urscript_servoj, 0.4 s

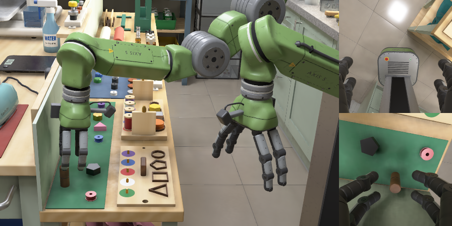R joints 11 23 18 60 139 118 59, 606 -309 76, 9 -4 -100, 36 93 0, 51, tips 18 -33 146, 18 33 146, -18 33 146, -18 -33 146. L joints -28 -36 82 66 121 147 -122, 387 38 162, 0 0 -100, 0 -100 0, 126, tips 18 74 147, 18 -74 147, -18 -74 147, -18 74 147. Torso joints 763. Base. Camera 1023 626 636, -55 -74 -40, -81 58 4
servoj([0.2005, 0.4049, 0.3177, 1.0491, 2.4277, 2.0602, 1.0365]) # right
rq_move(152) # right
set_thumb([0.018, -0.033, 0.146]) # right
set_index([0.018, 0.033, 0.146]) # right
set_middle([-0.018, 0.033, 0.146]) # right
set_ring([-0.018, -0.033, 0.146]) # right
servoj([-0.4811, -0.6269, 1.4290, 1.1571, 2.1058, 2.5642, -2.1252]) # left
rq_move(0) # left
set_thumb([0.018, 0.074, 0.147]) # left
set_index([0.018, -0.074, 0.147]) # left
set_middle([-0.018, -0.074, 0.147]) # left
set_ring([-0.018, 0.074, 0.147]) # left
set_torso([0.763])
set_base([0.000, 0.000, 0.0000])

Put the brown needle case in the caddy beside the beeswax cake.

servoj([0.2027, 0.4042, 0.3085, 1.0491, 2.4424, 2.0376, 1.0456]) # right
rq_move(165) # right
set_thumb([0.018, -0.028, 0.146]) # right
set_index([0.018, 0.028, 0.146]) # right
set_middle([-0.018, 0.028, 0.146]) # right
set_ring([-0.018, -0.028, 0.146]) # right
servoj([-0.4802, -0.6246, 1.4285, 1.1546, 2.1062, 2.5644, -2.1261]) # left
set_base([0.000, 0.000, 0.0001])
